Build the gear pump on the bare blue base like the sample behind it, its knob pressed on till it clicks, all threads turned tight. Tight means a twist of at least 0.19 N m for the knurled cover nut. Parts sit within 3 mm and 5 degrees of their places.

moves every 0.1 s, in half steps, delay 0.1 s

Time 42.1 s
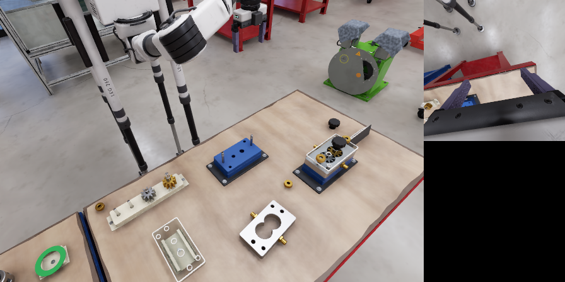C546 R526596462501600500582499557110e478556387

hold
B505502500
B516508500
B531516500
B543523501
B548525501
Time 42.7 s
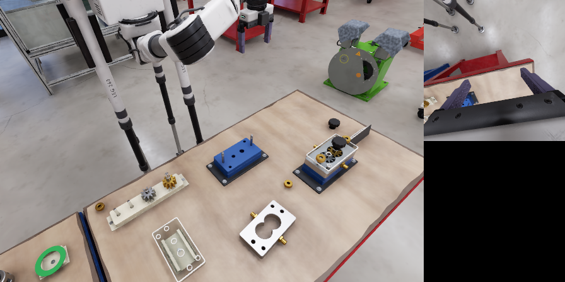C546 R534596458501600500582499557110e483556384

B545523501
B535518500
B520510500
hold
hold
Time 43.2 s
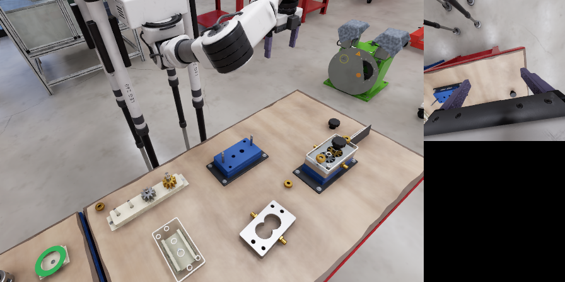C546 R552597448500600500582500557110e503556374

hold
hold
hold
hold
R497500497500502500460
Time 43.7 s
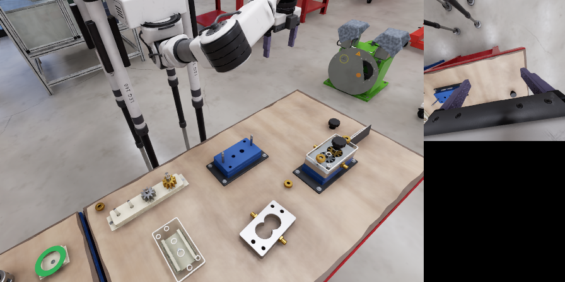C546 R551596449501600500582499557110e503556374

R482504481500508500460
R462510462500516500460
R436514439500526500500
R421518423500538500460
R412520413500548500460
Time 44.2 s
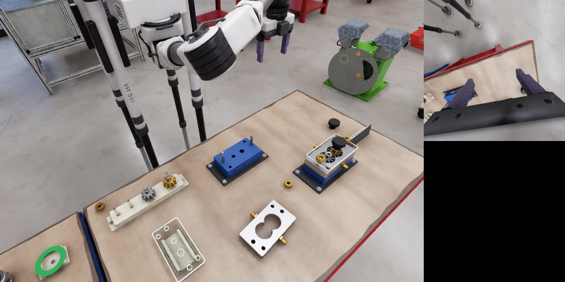C546 R542599440501600500589499546084e494557368

R407520409502554501460
R404520409502560501460
R404522409500566503460
R404522409499570502467
R407522409499572502500
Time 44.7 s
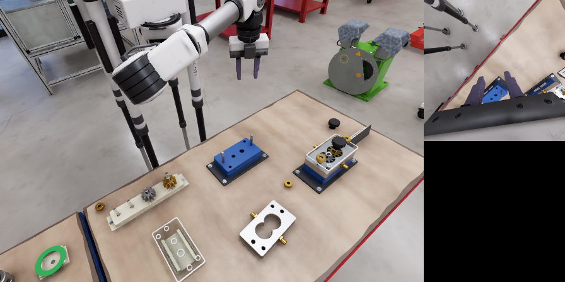C546 R519604417501600500600499496036e457562356

R409522410500574500500
R410522411502576501500e324496553
R412520413502576501500e332488571
R412518415500576503500
R415520415499574502500
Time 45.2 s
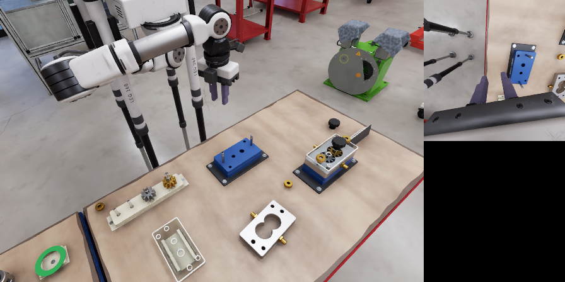C546 R496609394501600501577500436024e413565365

R415520415499574502500
R415520415499576502500
R413520414499576502500
R412520413500576500500
R412520413500574500500
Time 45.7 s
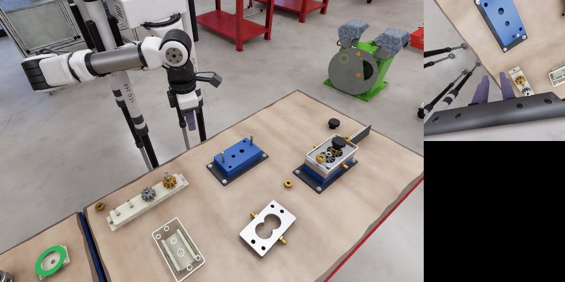C546 R474615373501600500521500402024e386570384

R410522411499574502500
R409522407500572503500
R407522406500570503500
R408522404499568502500
R409522407499562502500
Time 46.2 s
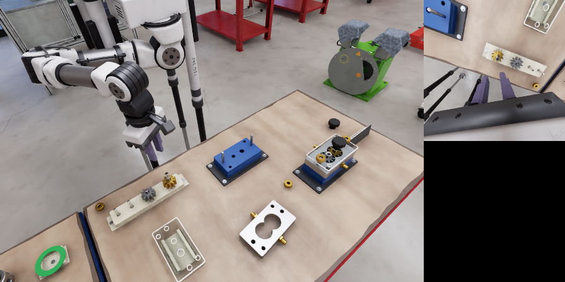C546 R450620350500600501458501409024e375573399

R409522407499558502500
R413524408499550502500
R419526413499542502500
R437526432499530502500
R455526451499520502500
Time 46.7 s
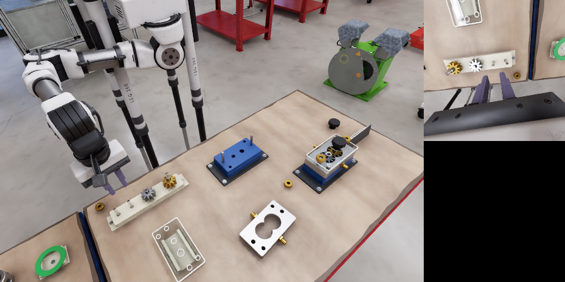C546 R427626328500600501422501437024e374575401

R478522473499510502500
R492516488
hold
hold
R503500500
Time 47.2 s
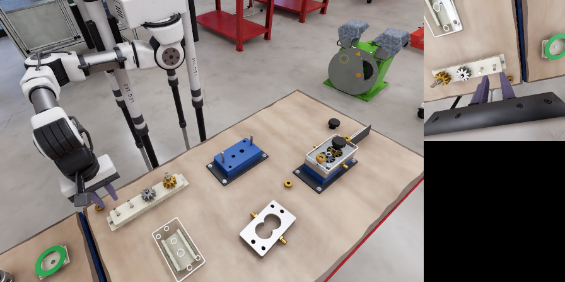C546 R423630323499600500418500442024e374577400

hold
hold
R501520498
R500538497
R500548497
R500546497
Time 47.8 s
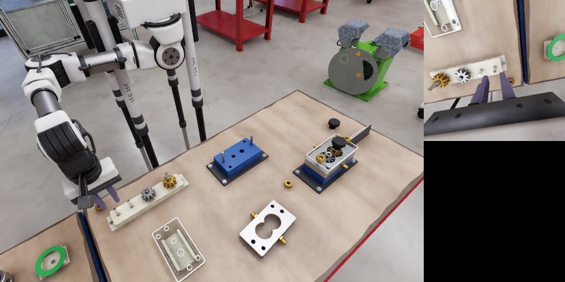C546 R423634323499600500419500442024e374579399

R501540498
R501536498
R500530500
R499524502
R500514500
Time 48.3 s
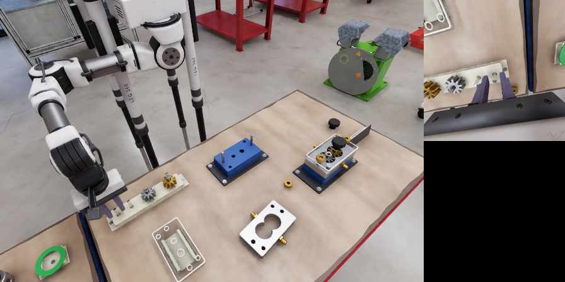C546 R423644323499600500419500442024e374583399

hold
hold
R500500500500500497476
hold
R500500500500500500500
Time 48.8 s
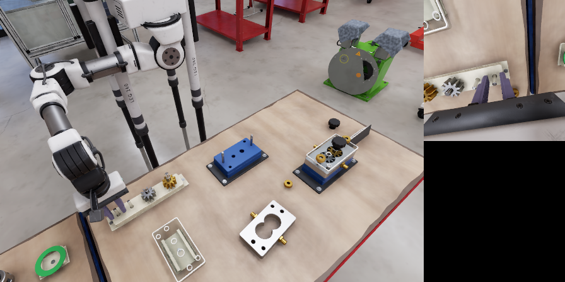C546 R423646323500600500419500442024e374584399

hold
hold
hold
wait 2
R500472500
R505444504e501482498
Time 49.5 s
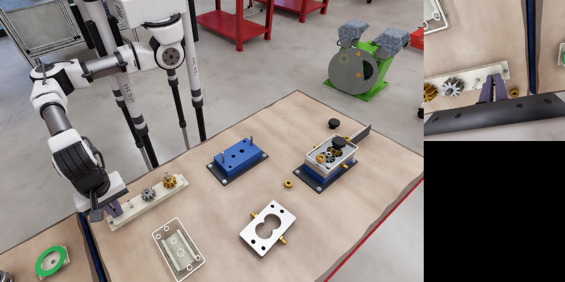C546 R423645323500600500419500442006e374584399

R526422512e505470494
R556422525e509462489
R589442538
R614464546
R626486554
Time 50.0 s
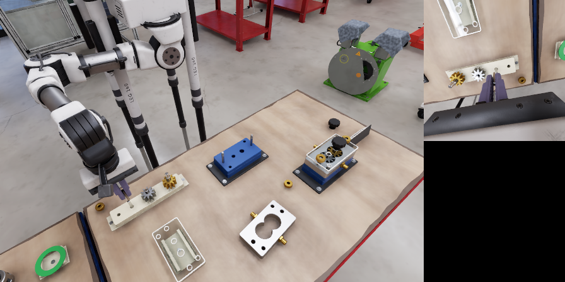C546 R436629328500600500419500442006e376577397

R628492554
R627494555
R627494552
R626496554
R627496555500498500500
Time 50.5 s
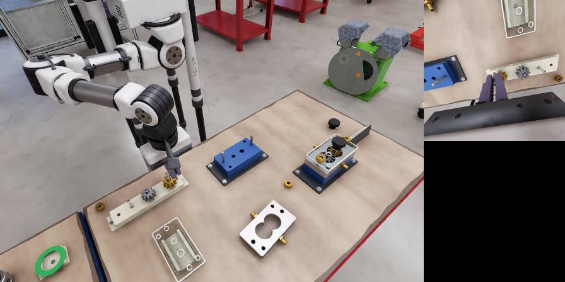C546 R469627342500600500419500442006e386572384

R626498554e585488430
R623500551e590494433
R605512544
R582524534
R547530519
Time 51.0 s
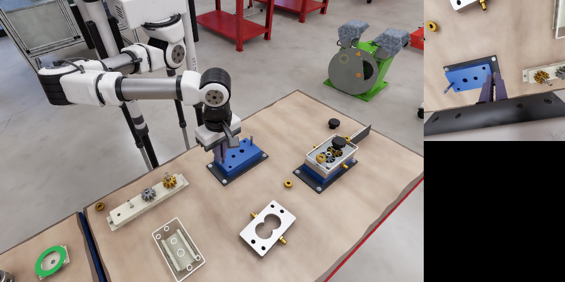C546 R498628354500600500419499441006e407569368

R518526507
R502516501
hold
hold
hold
R500502500
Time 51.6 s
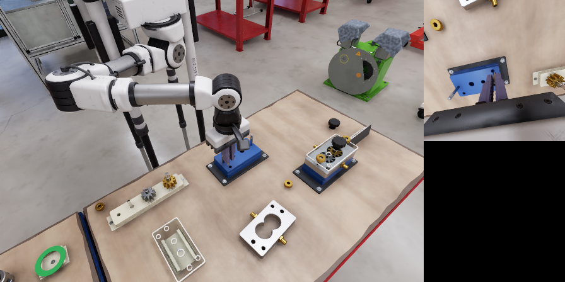C546 R502632356500600500419500441006e412571364

R504504501
R507506504
R506508502
R503510500
R500510500
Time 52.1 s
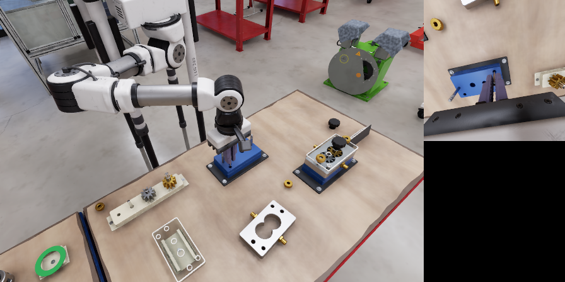C546 R503634356500600500419500441006e413572364

R500510500
R500512500
R500512500
R500512500
R500510500
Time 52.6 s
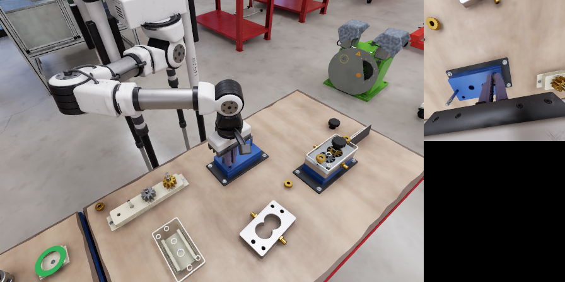C546 R504636356500600500419500441006e413573363

R500514500
R500518500
R500518500
R500520500
R500524500
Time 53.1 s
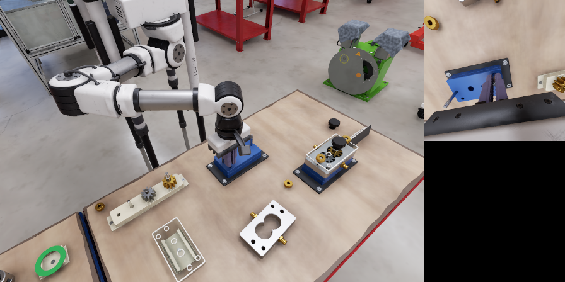C546 R503638357500600499419500441006e413574363

R500524500
R500524500
R500526500502500501500
R500528500
R500532500
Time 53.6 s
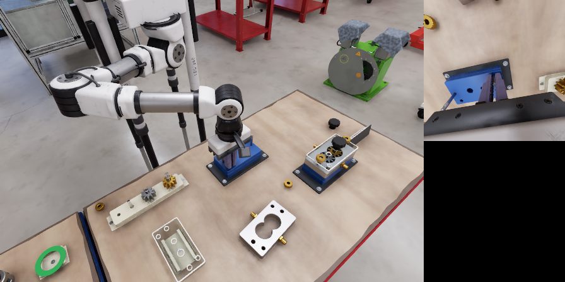C546 R503640357500600499419500441007e413575363

R500534500
R500538500
R500542500
R501504498
hold
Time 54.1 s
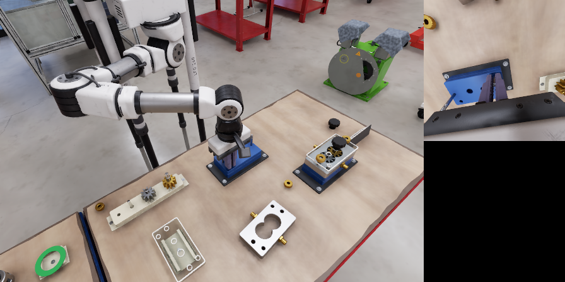C546 R503640357500600499419500441006e413575363

hold
hold
hold
hold
R501502498
hold
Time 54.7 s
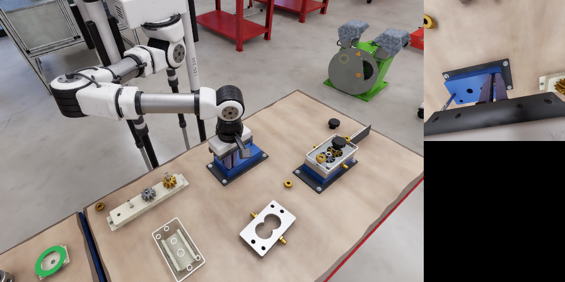C546 R503640356500600500419500441006e413574363

hold
hold
R500500500
hold
hold
hold
R500500500500500500511
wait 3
R500496500
R500476500
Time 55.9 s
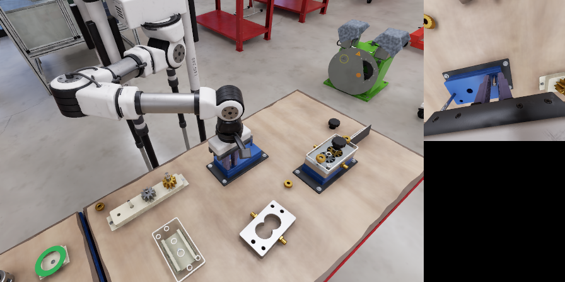C546 R503640357500600500419500441017e413574363

R494454498
R480440493
R458442484
R426460470
R398484459500500500506
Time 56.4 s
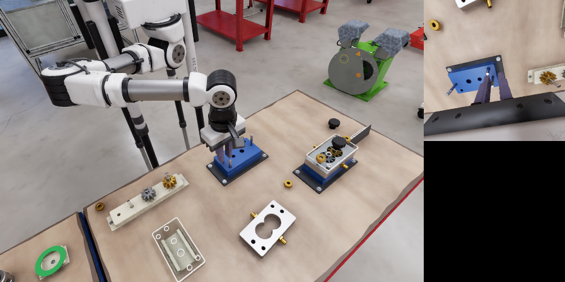C546 R498628354500600500419500441017e409569366

R383502454
R381510454
R381512454500500500500
R381514454e432526566
R381514454
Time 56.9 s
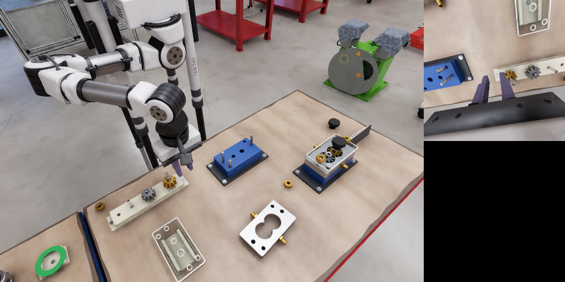C546 R468629343500600500419500441023e389572382

R382514453
R382514453500500500500
R389516457
R404522464
R427526471
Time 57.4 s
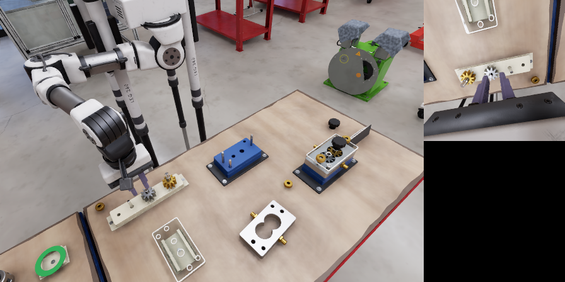C546 R439633332501600500419501441023e377577396

R456526483
R482522493
R497512497
hold
R500500500
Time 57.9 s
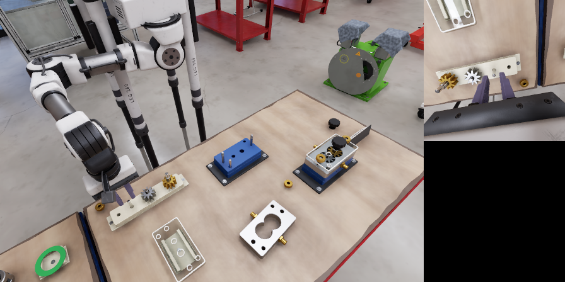C546 R431638329500600500419500441023e374580400

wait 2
R500512500
R501532498
R503542500
R501536498
R502524501
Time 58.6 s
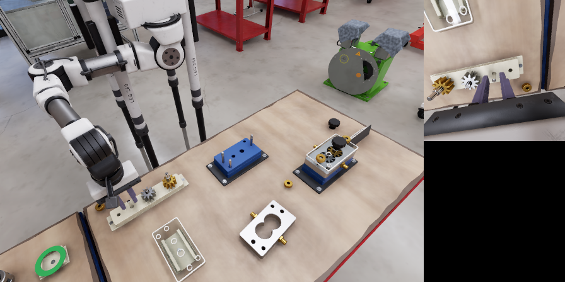C546 R431644328500600500419500441023e374582399

hold
hold
R498500499500502500477
hold
R500500500
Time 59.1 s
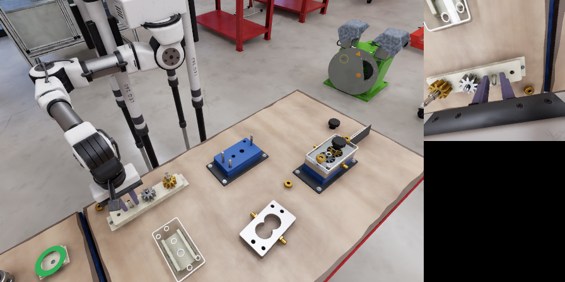C546 R431646328500600500419500442023e374584399

hold
hold
hold
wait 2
R500474500
R502446501
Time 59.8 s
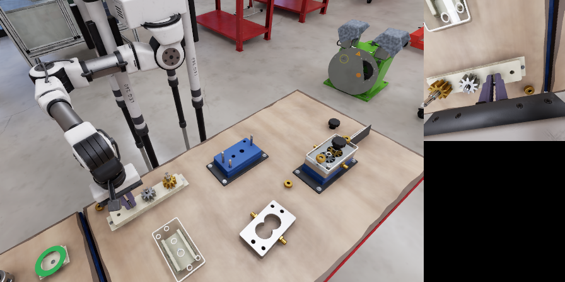C546 R431645329500600500419500442006e374584399

R509418508
R525408517e504458501
R556416536e509462492
R586440554
R604470567
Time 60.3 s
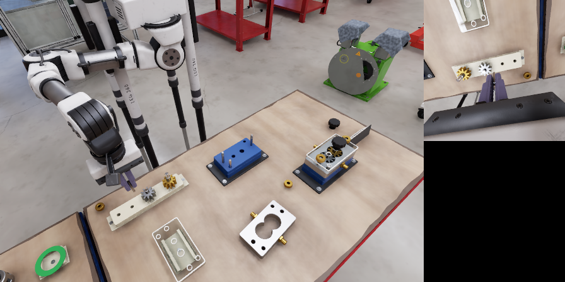C546 R439626334500600500419500442006e375575399

R608492571
R611504570
R613506572
R613504572
R613504572
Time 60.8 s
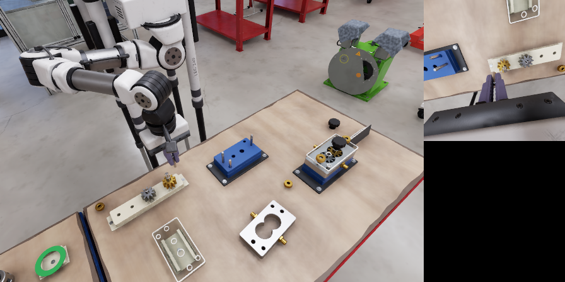C546 R467624351500600500419500442006e383569390

R611504570
R611506570
R611504573e593484430
R611504570500500500500e606486430
R610510569
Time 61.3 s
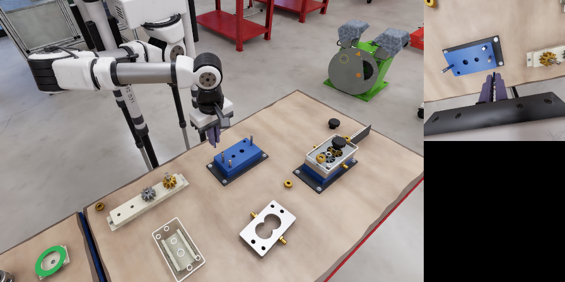C546 R495625369500600500419500442006e402564373

R604516567
R583528554
R556538536
R528536516
R510526506
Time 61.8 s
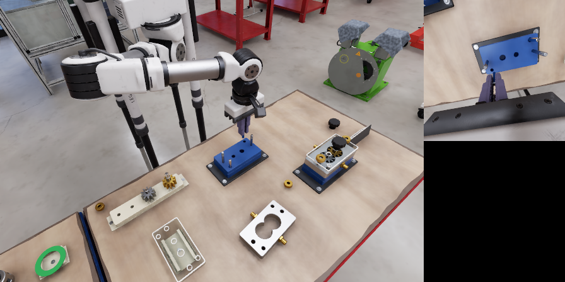C546 R516632383500600500419500442006e428562360

hold
R498504499
R498500499
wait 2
R500502500
R500504500
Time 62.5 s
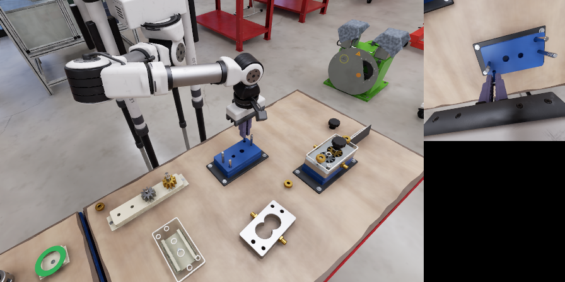C546 R517634383500600500419500442006e429563359

R502506501
R502508501
R500512500
R500512500
R500512500
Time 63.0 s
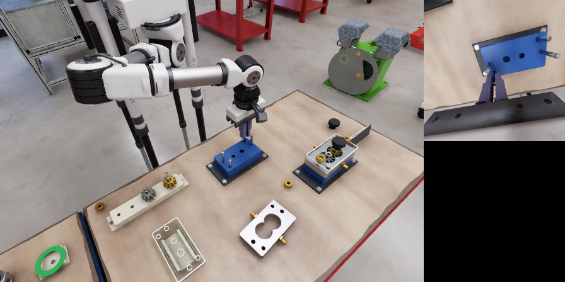C546 R517636383500600500419500442006e430564359

R500512500
R500516500
R500520500
R500526500
R500530500
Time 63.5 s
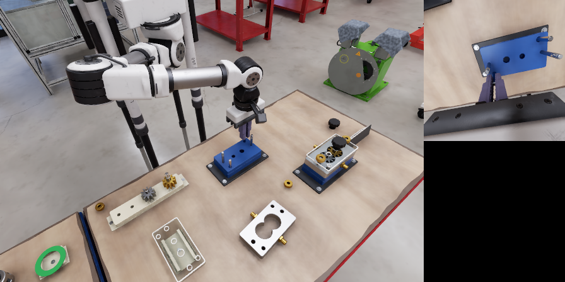C546 R517637383501600499419500442006e430564358

R500526500
R500526500
R500530500
R500532500
R500532500
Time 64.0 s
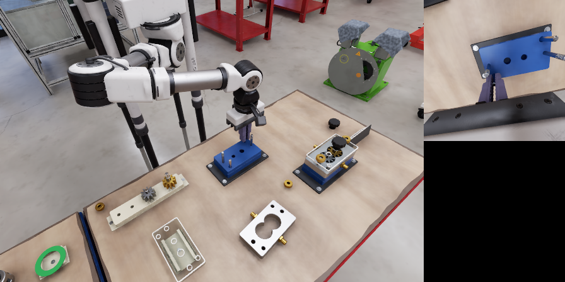C546 R517639383501600499419500442006e430565358

R500532500
R500536500
R503504497500500500500
R501502498502500501500
hold
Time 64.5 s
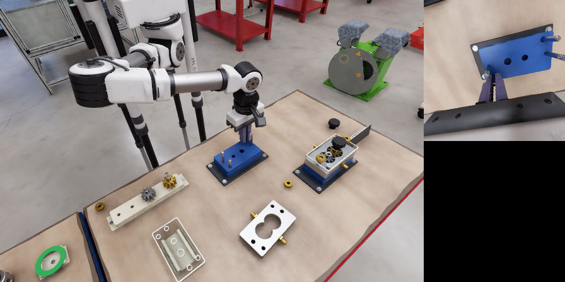C546 R517640383501600499419500442006e431566358

hold
hold
hold
R500500500
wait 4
R500500500500500500511
hold
hold
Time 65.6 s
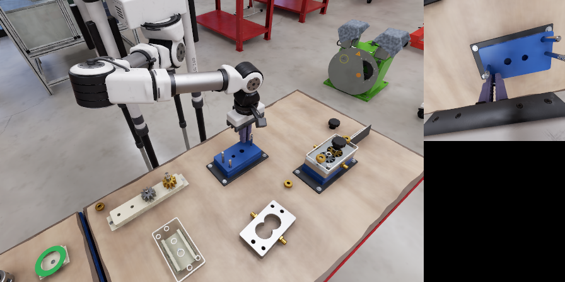C546 R517640383500600500419500442006e431565358

hold
hold
hold
R500490500
R500468500
R498444499500496500500
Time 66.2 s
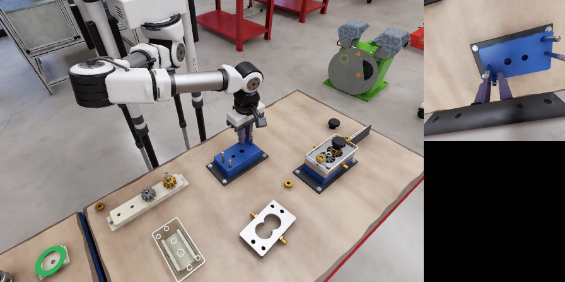C546 R517639383500600500419500442017e431565358

R500428497500486500500
R504418483500472500500
R508410457500456500500
R514430430500440500540
R518476409500432500540
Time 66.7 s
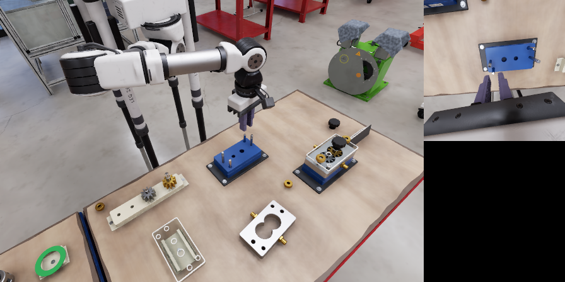C546 R517621379500600500431500428017e428559361

R521520399500428500540
R520540398500426500540
R519544402500426500540
R517546404500426500540
R519548402498426499540
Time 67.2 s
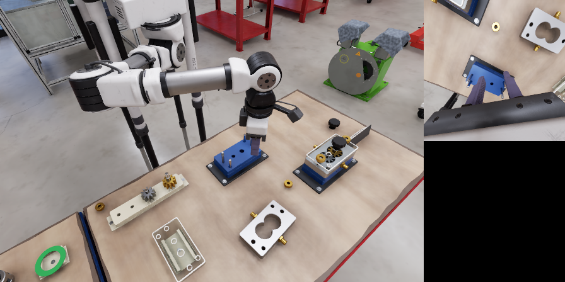C546 R522623355500600500485500401048e431569357

R520550401500426497534
R520552398498426499500
R521554394498430499500
R520554398498438499500
R517552414498450499500
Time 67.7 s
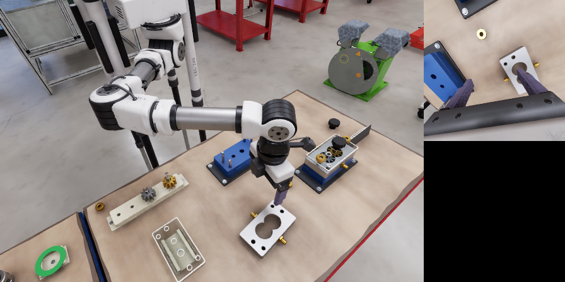C546 R527635330500600501547501412096e439579354

R514544438498466499500
R509534465497482500500
R505524486
hold
R500504500
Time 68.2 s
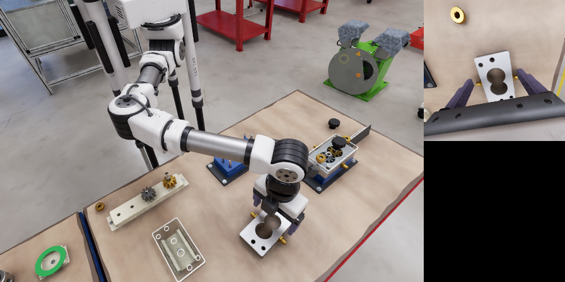C546 R529644316500600500568500427096e446585353

hold
hold
R501516498500502500500
R503534497
R504540498
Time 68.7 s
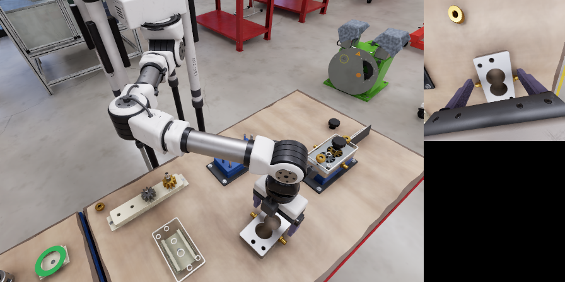C546 R529646316500600500568500427096e446585353

R503530500
R500514500
hold
hold
R500500500500500500460
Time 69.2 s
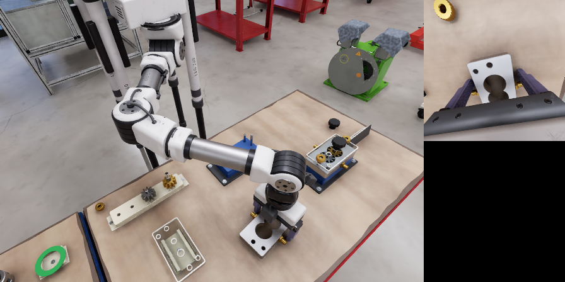C546 R530652316500600500568500426096e447588353

R500500500500500500460
R500500500500500500460
hold
R500500500500500500460
R500500500500500500490
R500500500500500500490
R500500500500500500490
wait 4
R498474511500502500500
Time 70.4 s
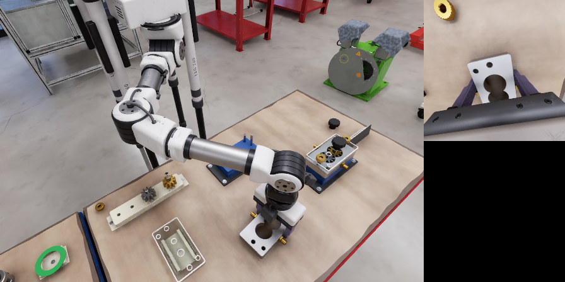C546 R530652316500600500568500426076e447588353

R492448527
R484426558498504499500
R476420588500504500500e448466508
R472426608500506500500
R468432616502506501500
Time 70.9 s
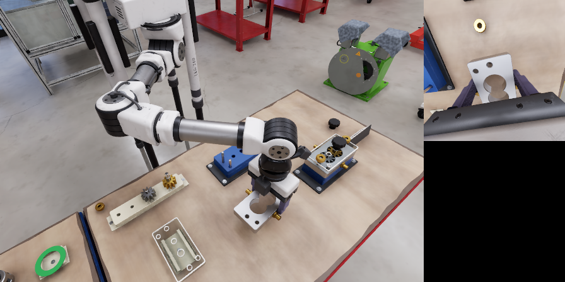C546 R526638329500600500565499424076e440582354

R467436620502506501500
R467436620502506501500
R467438620500506500500
R467448617500506500500
R470478604502506501500
